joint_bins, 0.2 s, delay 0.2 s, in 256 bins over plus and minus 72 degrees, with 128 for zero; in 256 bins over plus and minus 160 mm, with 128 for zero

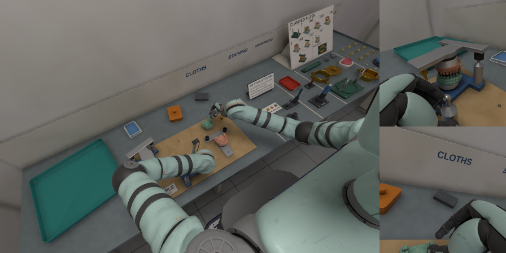R joints 29 20 -33 90 25 -78 106, 550 -115 105, 25 40 -88, 86 -52 0, 5, tips 13 27 104, 13 52 105, 6 37 62. L joints 68 32 -106 103 70 -122 -123, 441 157 78, 60 -11 -80, -18 -98 -1, 16, tips 13 -24 104, 19 -53 105, 5 -52 105. Torso joints 396. Base. Camera 63 234 827, 54 -25 -80, -50 -86 -8

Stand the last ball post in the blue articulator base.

128 128 128 128 128 128 128 15 128 128 128 128 128 128 128 128 128 128 128 128 128 128 128 128 47 127 137 130 128 123 129 128 123 130 128 128 128 128
